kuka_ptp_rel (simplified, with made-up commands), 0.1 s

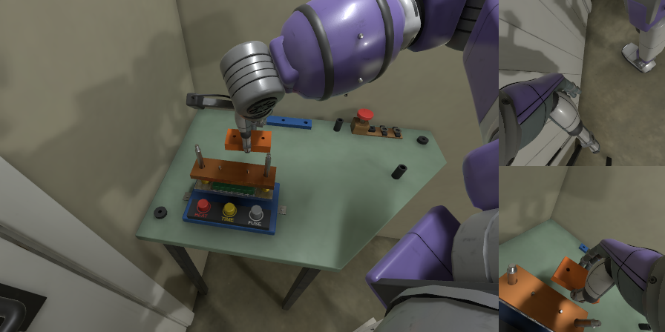R joints 135 61 -120 131 54 -88 115, 454 -265 959, 0 0 -100, 75 -66 0, 44, tips 15 17 124, 23 76 125, 6 76 125, -10 43 56. L joints 2 14 -7 38 -1 -15 10, -34 331 403, -62 17 -76, -78 -7 62, 96, tips 15 12 123, 21 -106 124, 4 -106 125, -13 -107 122. Torso joints 429. Base. Head -36 50. Camera 150 -45 1307, 52 -38 -77, -59 -81 0

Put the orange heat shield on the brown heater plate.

R: PTP_REL {A1 -1.94, A2 -3.15, A3 0.84, A4 0.20, A5 0.62, A6 -1.93, A7 4.22}
R: GRIP(29.6)
L: PTP_REL {A1 0.60, A2 -0.18, A3 -0.02, A4 -1.44, A5 -0.16, A6 0.66, A7 -0.02}
SET_torso({t1 1.8})
